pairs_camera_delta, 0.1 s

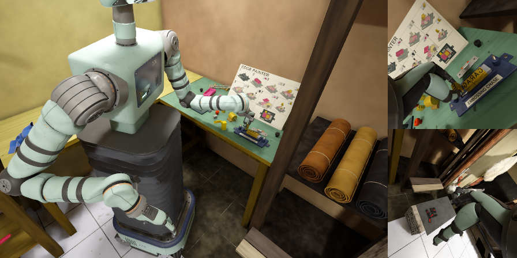R -109 311 658, 0 77 64, 95 19 -23, 81, tips 13 -10 103, 18 89 104, 3 90 105. L 273 -18 1063, 0 77 64, -70 46 -55, 8, tips 13 -25 104, 13 -52 105, 6 -37 53. Base. Camera 725, 0 -77 -64

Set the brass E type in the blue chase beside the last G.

R: position x=+0 y=+0 z=+0 rotation rx=-0.1 ry=+0.0 rz=+0.0 | L: position x=+1 y=+7 z=+6 grip=-8 thumb thumb_x=+1 thumb_y=-14 thumb_z=-5 index index_x=+2 index_y=+14 index_z=-5 middle middle_x=+0 middle_y=+0 middle_z=+0 | base forward=+0 left=+0 turn_left=+0.0
